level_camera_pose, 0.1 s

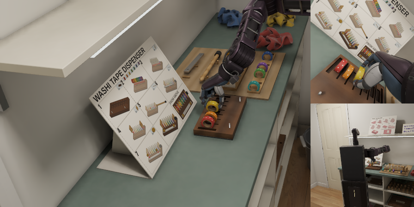R 93 714 1090, -3 100 -7, -93 0 38, 24, tips 13 13 104, 13 62 105, 5 38 53, -9 36 47, -18 35 43. Base. Camera 785, -7 53 85, 99 14 0
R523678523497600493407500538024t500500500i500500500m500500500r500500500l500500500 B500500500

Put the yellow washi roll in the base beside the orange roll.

R523682522497600492407500538008t501516497i502485497m500500501l500500501
